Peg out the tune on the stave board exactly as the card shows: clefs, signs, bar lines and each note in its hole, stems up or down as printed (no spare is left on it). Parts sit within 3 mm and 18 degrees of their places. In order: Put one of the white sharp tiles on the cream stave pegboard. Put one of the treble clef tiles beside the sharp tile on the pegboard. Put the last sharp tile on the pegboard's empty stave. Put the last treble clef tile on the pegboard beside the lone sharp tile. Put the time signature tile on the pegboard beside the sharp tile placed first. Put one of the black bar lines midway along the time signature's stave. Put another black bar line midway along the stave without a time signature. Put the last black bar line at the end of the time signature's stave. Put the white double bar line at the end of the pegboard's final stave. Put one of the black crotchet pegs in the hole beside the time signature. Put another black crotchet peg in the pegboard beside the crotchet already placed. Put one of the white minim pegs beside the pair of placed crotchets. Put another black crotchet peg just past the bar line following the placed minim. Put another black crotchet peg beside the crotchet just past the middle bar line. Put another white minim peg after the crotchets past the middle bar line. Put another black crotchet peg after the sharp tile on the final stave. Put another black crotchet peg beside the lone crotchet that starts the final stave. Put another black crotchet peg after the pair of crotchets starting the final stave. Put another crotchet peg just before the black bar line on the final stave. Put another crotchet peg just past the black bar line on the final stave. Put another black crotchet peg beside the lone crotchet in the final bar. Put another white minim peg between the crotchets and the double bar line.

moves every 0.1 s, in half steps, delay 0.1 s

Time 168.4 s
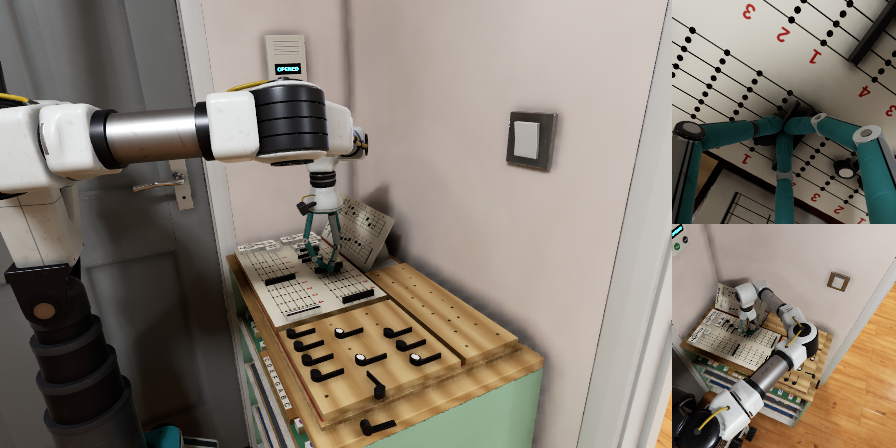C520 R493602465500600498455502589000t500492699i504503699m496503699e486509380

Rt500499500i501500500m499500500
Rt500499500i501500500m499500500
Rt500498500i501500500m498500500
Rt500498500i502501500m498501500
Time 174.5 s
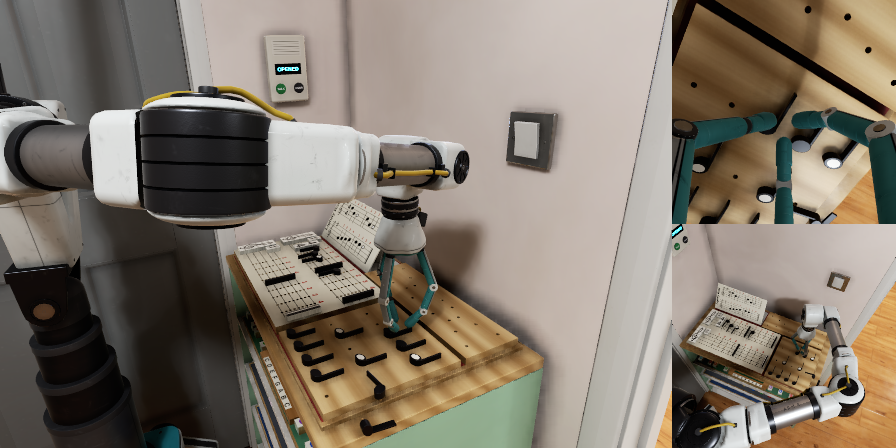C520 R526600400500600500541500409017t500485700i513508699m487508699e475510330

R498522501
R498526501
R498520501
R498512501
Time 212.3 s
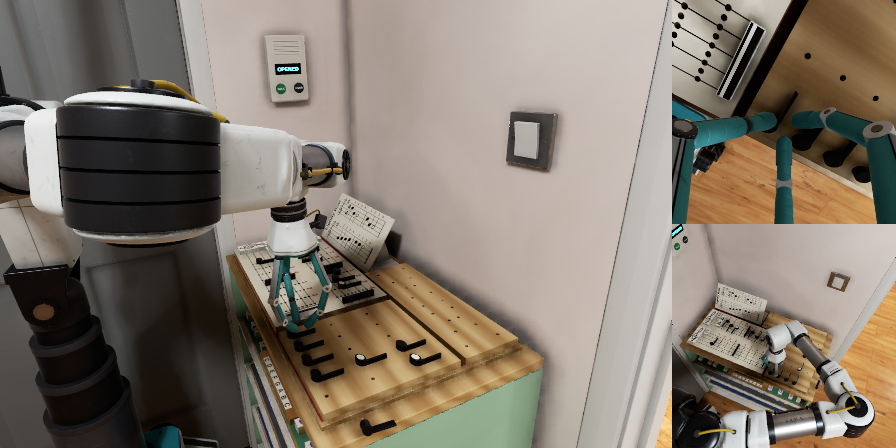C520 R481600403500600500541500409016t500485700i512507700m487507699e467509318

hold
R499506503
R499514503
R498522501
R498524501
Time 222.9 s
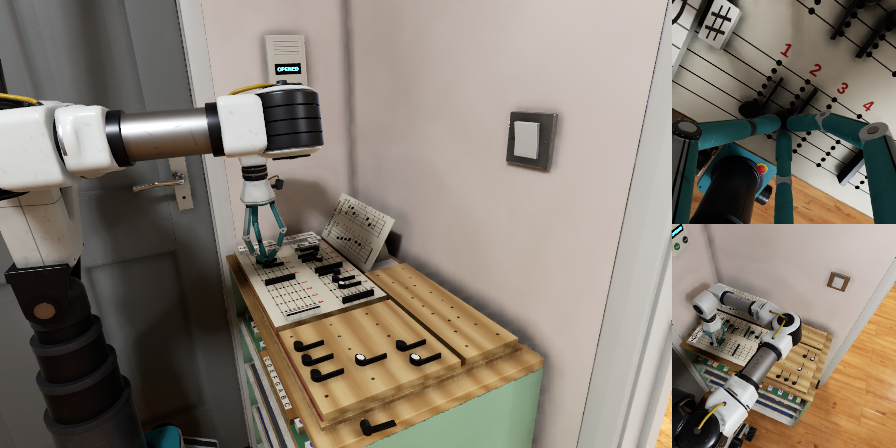C520 R453599478500600500546500411008t500489699i509505699m491505699e483510397

R528490422500502500500t500496500
R537494398i501501500m499501500e511488392
R543496381
R545498374500502500500
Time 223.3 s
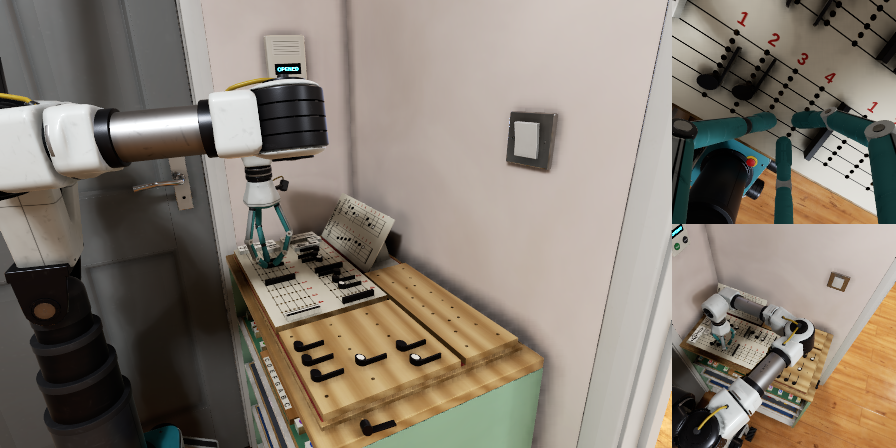C520 R459598464500600500545500411017t500485699i513507699m487507699e485508384

R546498372
R546498372498504501500
R546498372
R546498372e463496363
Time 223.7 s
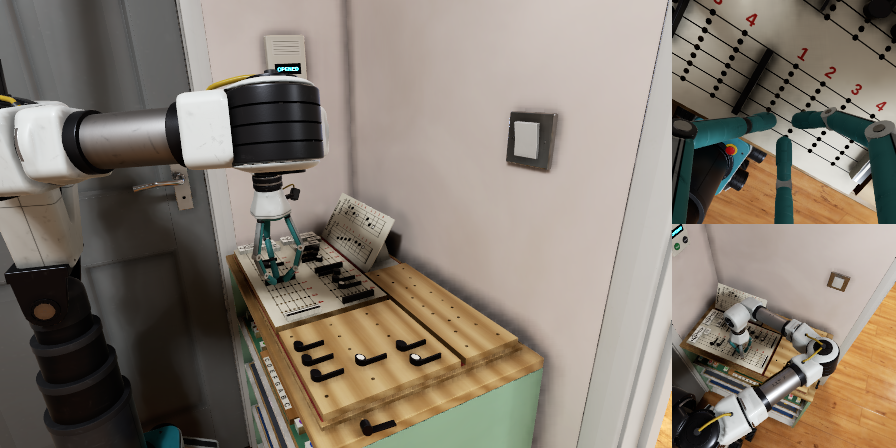C520 R467597442500600501544501410017t500485699i513508699m487507699e485507360

R546498372497502499500
R546496372
R546498372498502501500
R547500374498504501500
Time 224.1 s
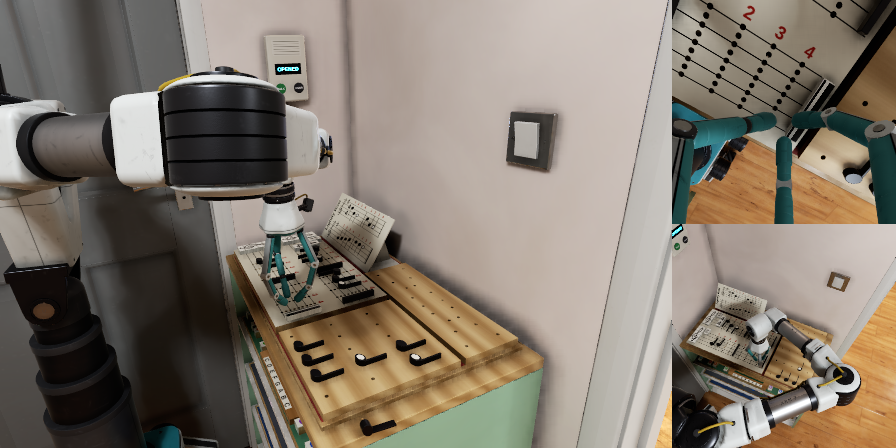C520 R476597420500600500543500410017t500485699i513508699m487507699e478507336

R543504381
R539506393
R530506416e445506428
R522506442e463502454
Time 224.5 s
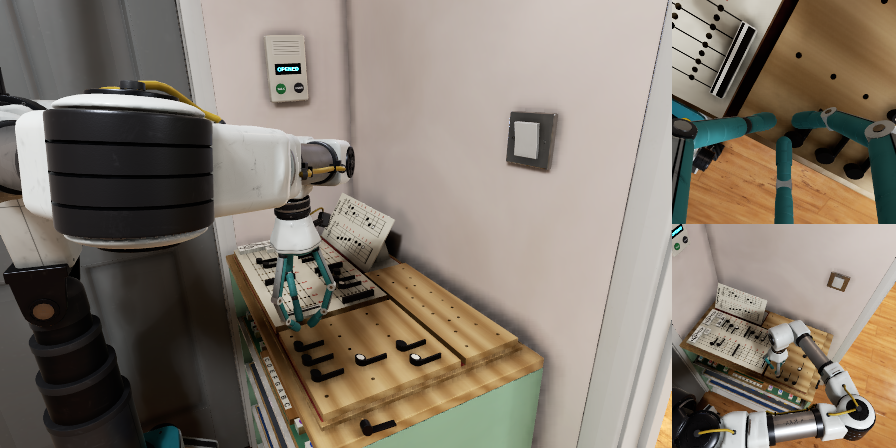C520 R483598400500600500541500409017t500485699i513508699m487507699e466509316

R510504469
R504504486
hold
hold
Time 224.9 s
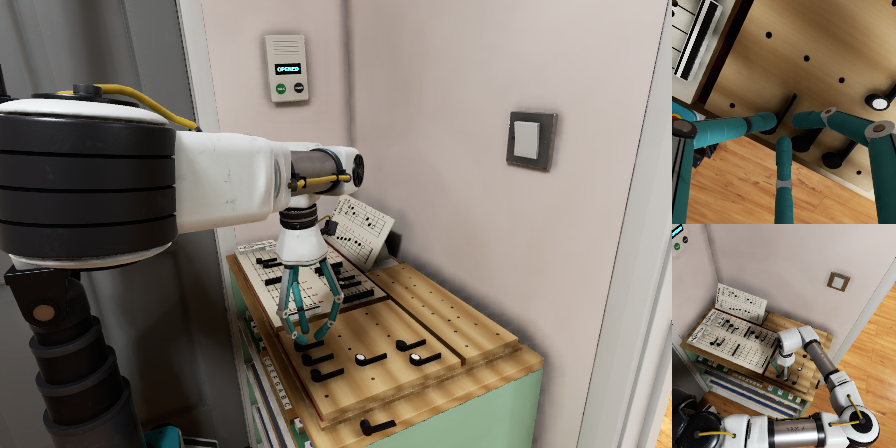C520 R486599394500600500541500409017t500485699i513508699m487507699e462509311

hold
R498506501500502500500
R498514501
R498524501
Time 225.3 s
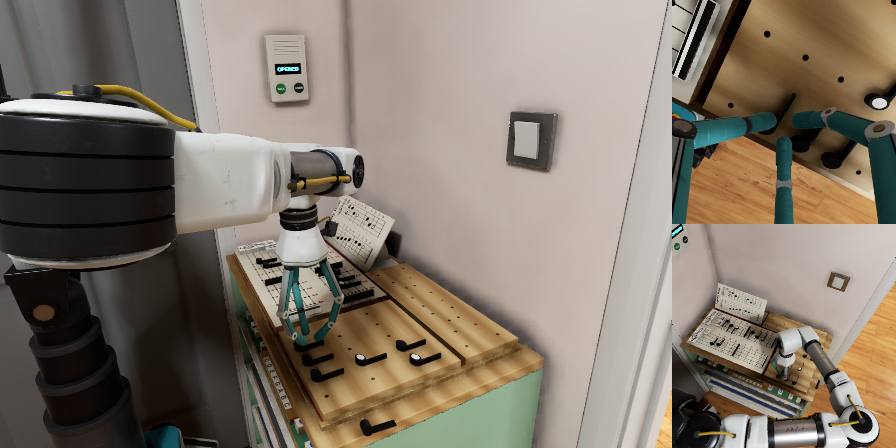C520 R486600394500600500541500409017t500485699i513508699m487507699e462509311

R498526501
R496522501
R497516503
hold
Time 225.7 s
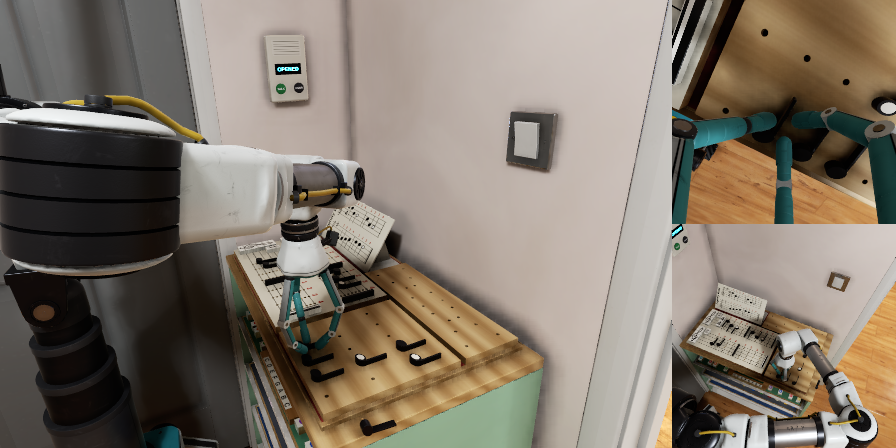C520 R486604393500600499541500409017t500485699i513508699m487507699e462510311

hold
R498498501
Rt500502500i498499500m502499500
Rt500505500i496497500m504498500
hold
Rt500505500i496497500m504498500
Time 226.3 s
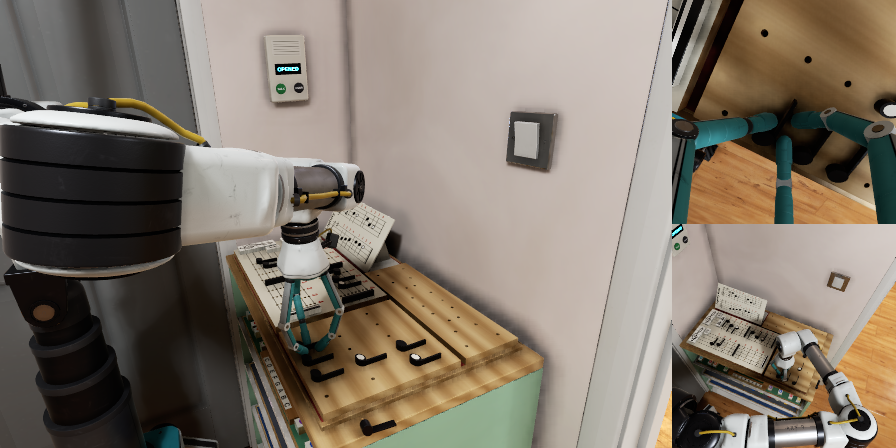C520 R486605394500600500541500409014t500487699i512507699m489507699e462511311

Rt500505500i496498500m504498500
Rt500501500i496498500m504498500
Rt500499500i495497500m504497500
Ri495497500m499500500
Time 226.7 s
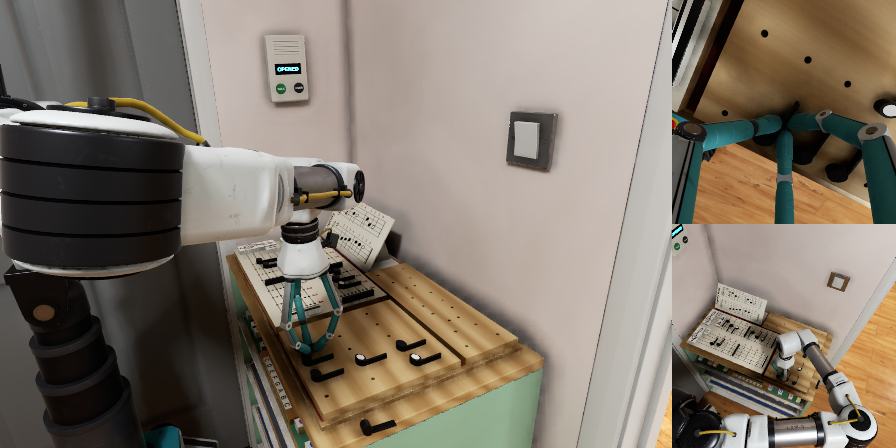C520 R486605394500600500541500409006t500491700i509505700m493505700e462511311

Ri495497500
Rt500506498i494496497m505497498
Rt500511496i487492494m513492495
Rt500516493i482489490m520488491
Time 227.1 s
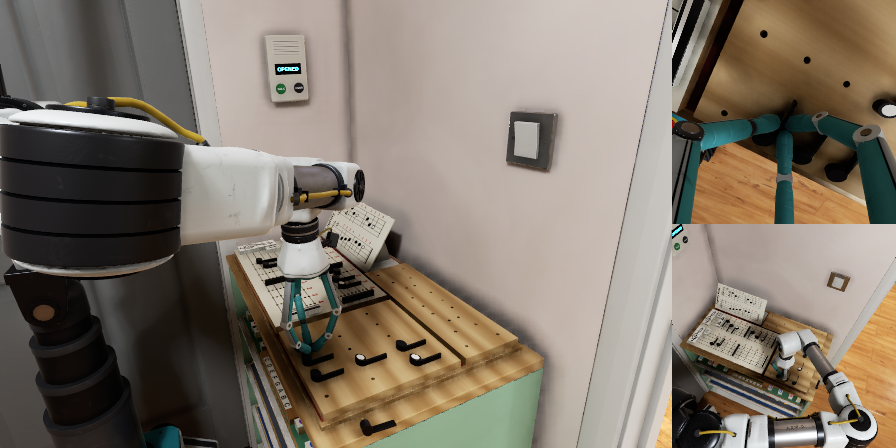C520 R486605394500600500541500409003t500490700i505504700m493504699e462511311

hold
R499496503
R501490502t500514495
R501480502
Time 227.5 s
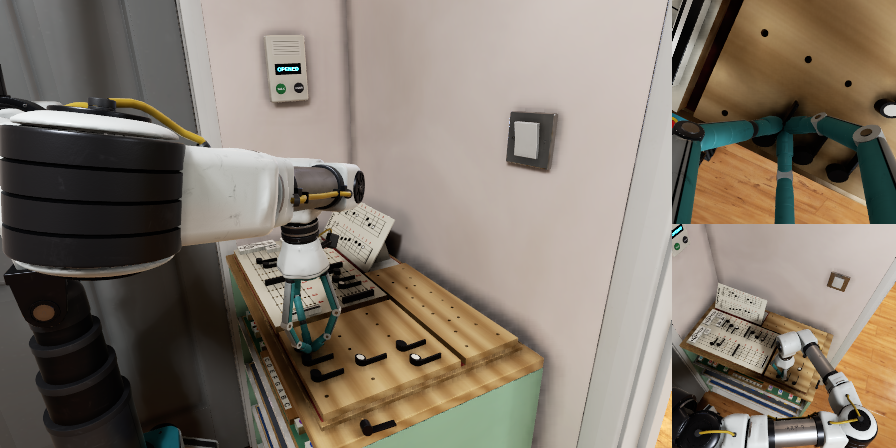C520 R486605394500600500541500409000t500492698i504503699m496503699e462511311

R500468500
R498460501
R498460501
R496472501
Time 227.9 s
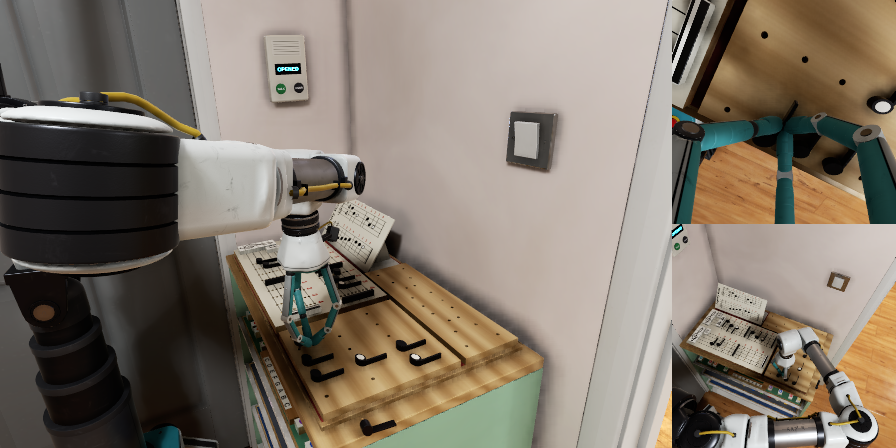C520 R486601394500600500541500409000t500492698i504503699m496503699e462510311

hold
hold
R498496501
hold
hold
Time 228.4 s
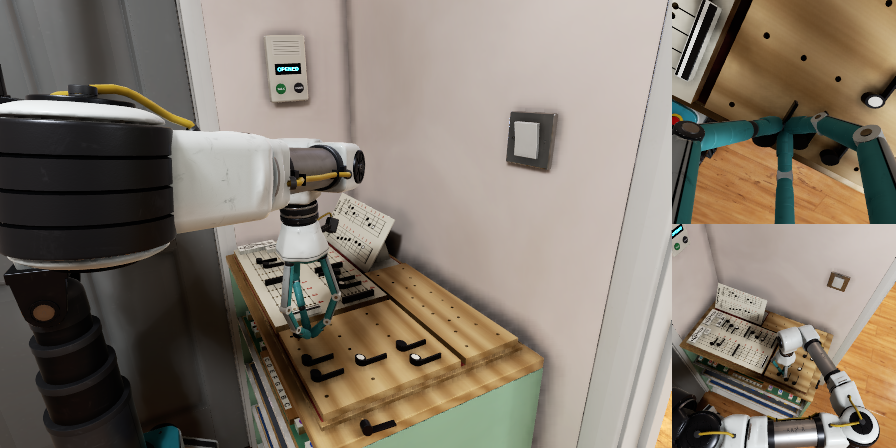C520 R486598394500600500541500409000t500492698i504503699m496503699e461509310

R496496506500504500500
R494494513500512500500
R485492531500532500500
R477490550500554500500e526492531
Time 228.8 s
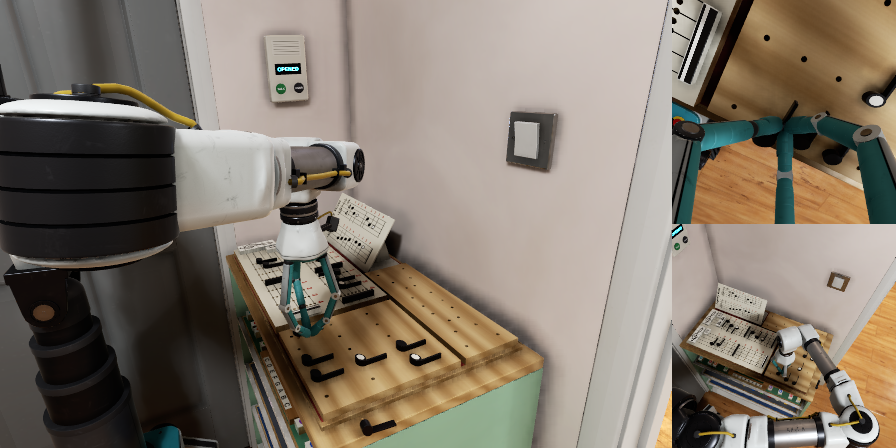C520 R486597395500600500537500407000t500492698i504503699m496503699e462509311

R466490578502582499500e540488554
R458490597502604499500e551488573
R451492610502620499500e557494584
R451494614500628500500e559496596
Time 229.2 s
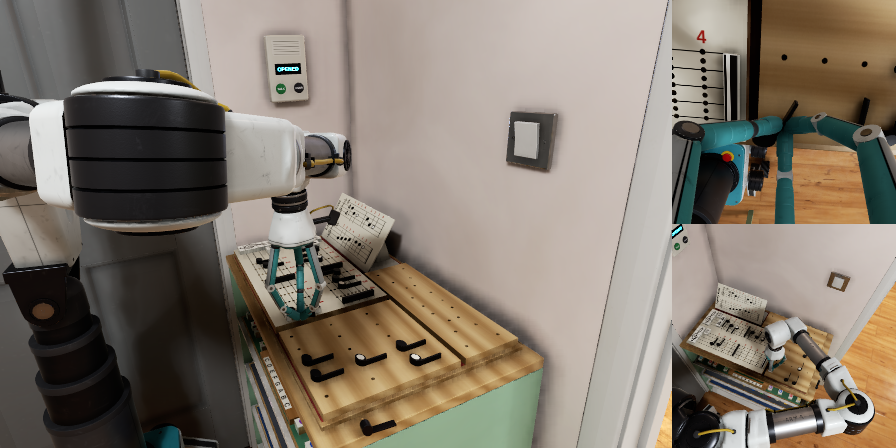C520 R480596408500600500489500401000t500492698i504503699m496503699e468507319

R450494617501630502500e555498604
R450496617503630501500e549498606
R448498618503632501500e544500608
R447498616501632502500e538504616
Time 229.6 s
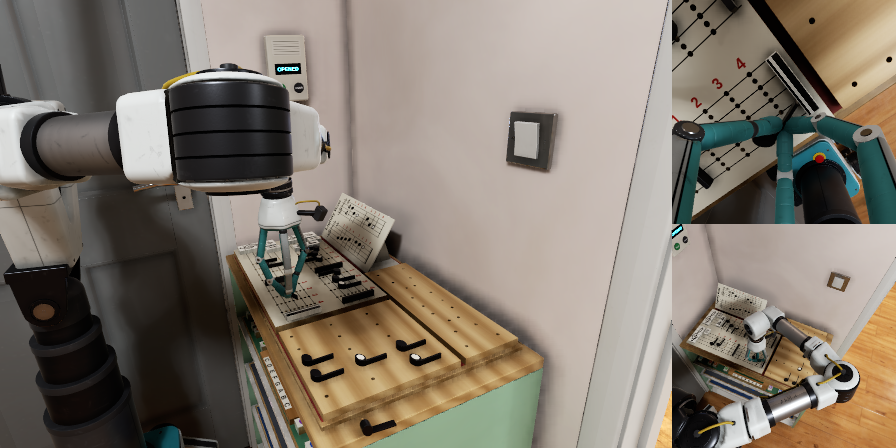C520 R472596427500600501424501435000t500492698i504503699m496503699e478506338

R447498616501632504500e531502619
R447498616501630504500
R449498615503630503500
R449498615501630502500
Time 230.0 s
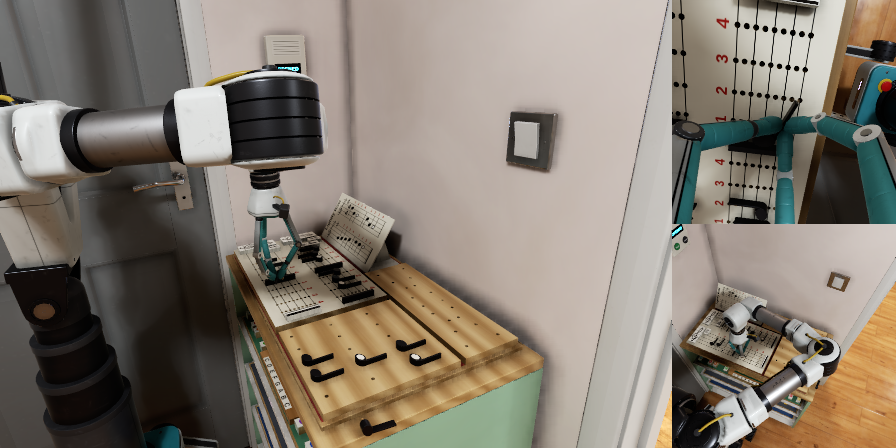C520 R464596447499600502400499506000t500492698i504503699m496503699e484506359

R452500612501626502500
R453504603501616504500e499504606
R463508583503594503500e496504580
R474512558503568501500e494506561
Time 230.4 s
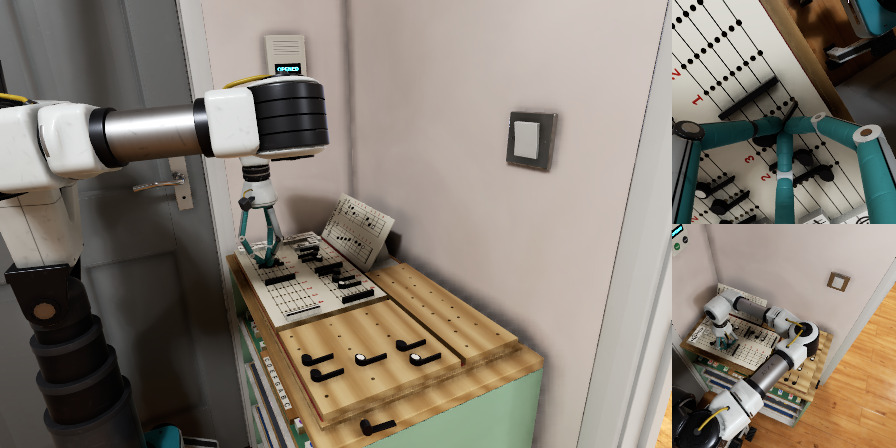C520 R456596466499600502429498570000t500492698i504503699m496503699e486507380

R484512533501540502500e497512533
R491514516500520500500
R496512506
R496508501
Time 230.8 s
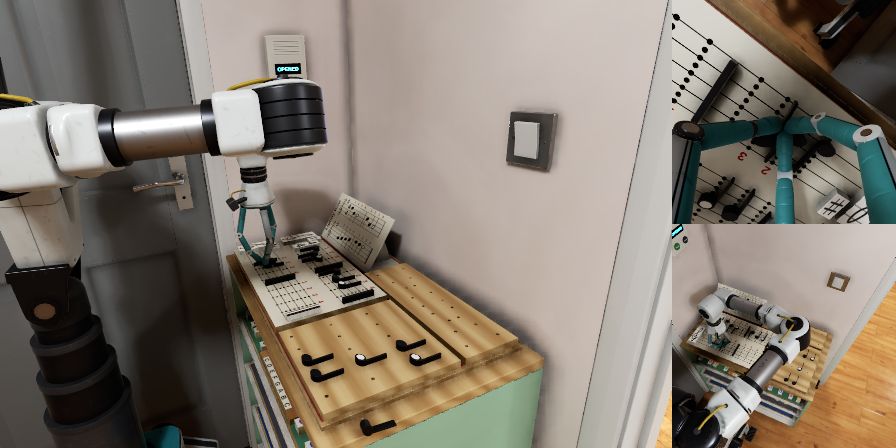C520 R453599472499600503448497585000t500492698i504503699m496503699e485508388

hold
hold
R498500501
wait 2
R496500501
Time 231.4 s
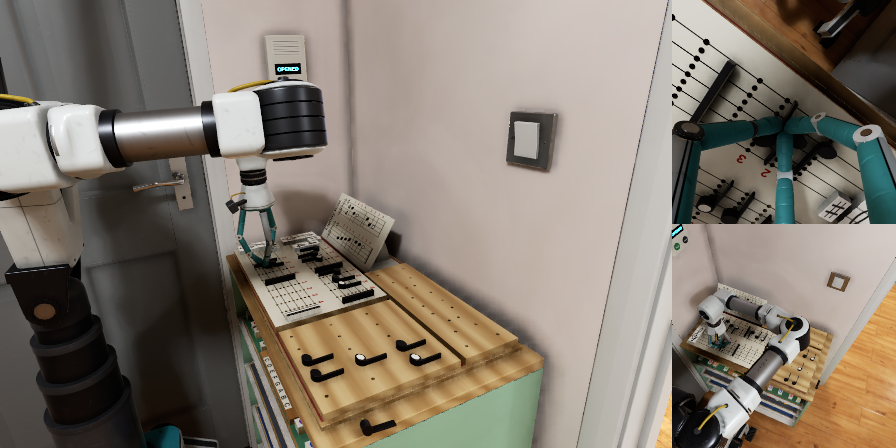C520 R453600472499600503448497585000t500492698i504503699m496503699e485509389

R496502501
R496506501
R496508501
R498510501
R498512501
